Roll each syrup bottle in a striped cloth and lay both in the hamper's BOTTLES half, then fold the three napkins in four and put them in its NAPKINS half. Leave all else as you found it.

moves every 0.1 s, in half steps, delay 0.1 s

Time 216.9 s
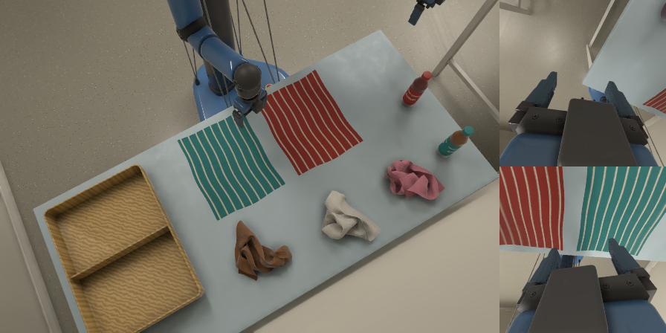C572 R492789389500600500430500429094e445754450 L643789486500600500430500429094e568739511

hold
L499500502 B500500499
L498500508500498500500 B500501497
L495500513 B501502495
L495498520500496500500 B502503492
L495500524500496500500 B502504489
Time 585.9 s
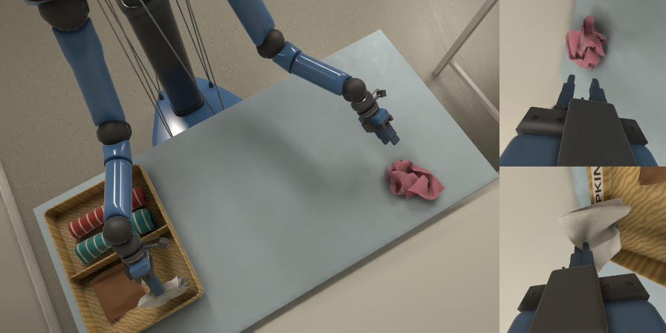C572 R428789246538563432469577555003e388764363 L610805370562557447456582537030e508773447

R515514474496500498500
R504524496500500500500
R491534518505500503500
R483530529509502504500
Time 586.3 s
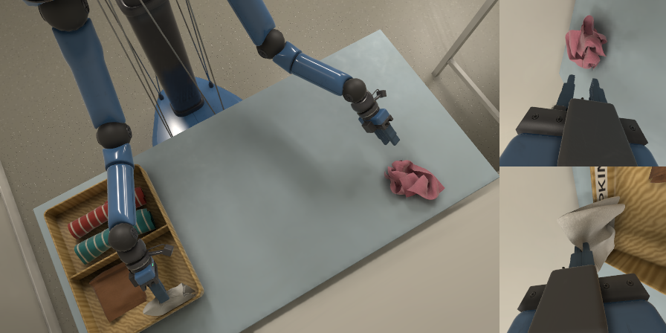C572 R429794244538563432469577555003e389762361 L610805370562557447456582537030e508773447

R480524535509502504500
R478522538509500504500
R478524538511500505500
R478528538514500507500
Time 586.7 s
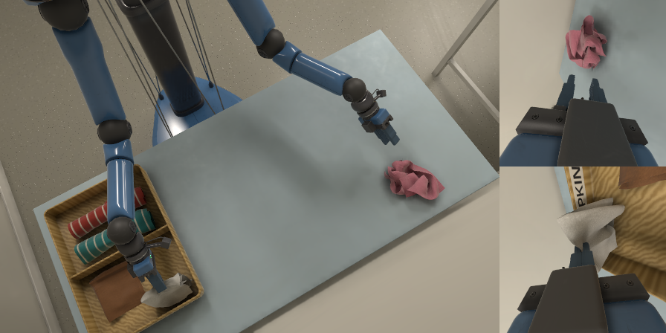C572 R425799252535569437466572560003e387767366 L610805370562557447456582537030e508773447

R478532540518500509500
R478536540518500509500
R478538538520500510500
R479540537521500513500
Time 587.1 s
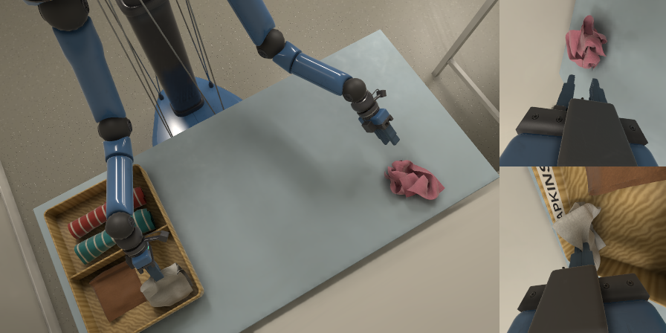C572 R420807261530579446462562569003e386770370 L610805370562557447456582537030e508773447

R479542537522500513500
R480542535523500512500
R482540531521500511500
R484536528517500511500
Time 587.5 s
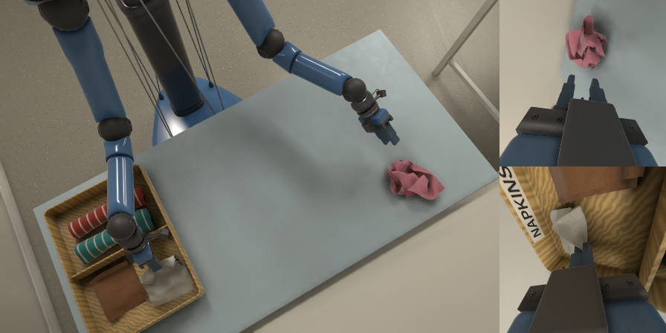C572 R415817269521590462456544578003e386769370 L610805370562557447456582537030e508773447

R487532527515500510500
R489524521513500506500
R492518516511500505500
R494510508
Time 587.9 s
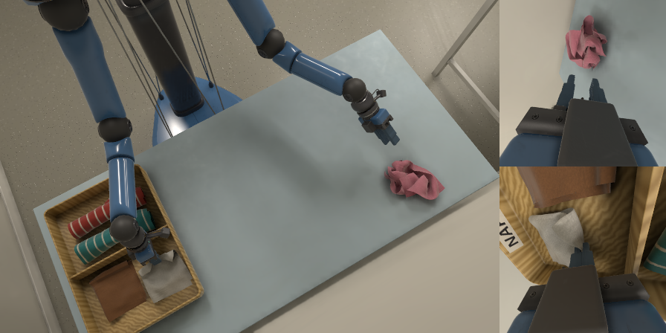C572 R412823274516594471454533582003e386769369 L610805370562557447456582537030e508773447

hold
hold
hold
R499500502502500501505
R499500502502500501510
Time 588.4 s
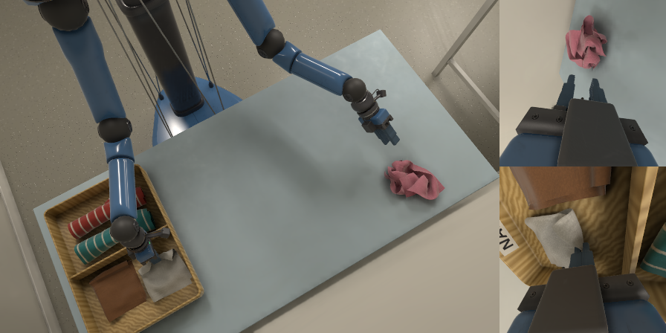C572 R412824274515595472454532583003e386769369 L610805370562557447456582537030e508773447

hold
R500500500500500500512
R499500502502500501500
R498498504504500502500
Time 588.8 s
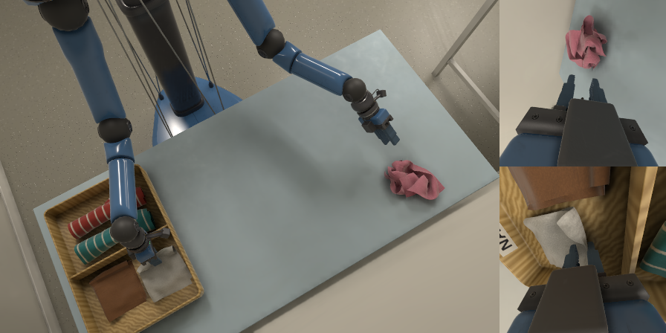C572 R412824274515595473454531583020e387769369 L610805370562557447456582537030e508773447

R494500513509500504500
R488502523516500508500
R485502526521500513500
R486498524522500513500
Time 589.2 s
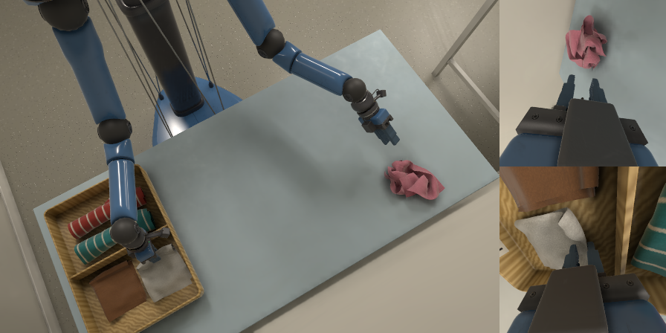C572 R410824278509598483452520586020e387767367 L610805370562557447456582537030e508773447

R493488514514500507500
R497478505504500502500
R500468500498500499500
R501464498
